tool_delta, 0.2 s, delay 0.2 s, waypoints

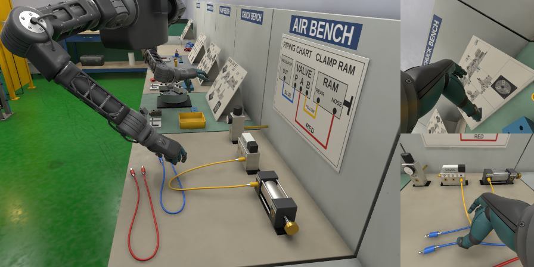R -99 517 861, 1 86 51, 97 11 -21, 48, tips 15 4 123, 15 89 124, 6 43 74, -10 40 66. L -8 423 1473, 47 71 52, -82 57 -4, 96, tips 15 12 123, 21 -106 124, 4 -106 125, -13 -107 122. Base. Camera 1445, 0 44 90, 100 -1 0

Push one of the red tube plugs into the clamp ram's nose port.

R480470503505498477499i500500500m500500499r500500499 L499500500 B500500500
